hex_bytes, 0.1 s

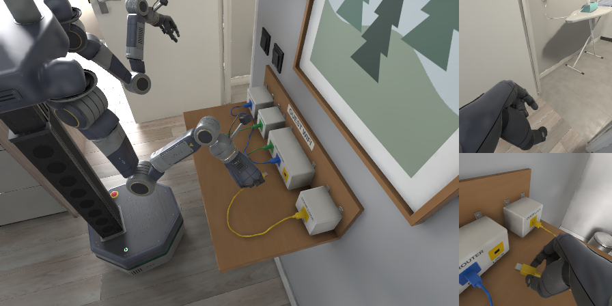R 93 699 478, 40 88 25, 53 0 -85, 5, tips 15 31 124, 16 58 125, 7 45 62, -10 43 56, -22 41 51. L -254 614 1238, 47 88 -4, -9 0 -100, 20, tips 14 -22 124, 15 -71 125, 7 -43 74, -10 -40 66, -22 -39 59. Base. Camera 766, 0 77 64, 100 0 0

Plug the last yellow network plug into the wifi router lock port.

84F8088647A07FE8B5FFF800800800800800800800800800800800800800800800800800800800800800C9A800800800800800800800800800800800800800800800800800800
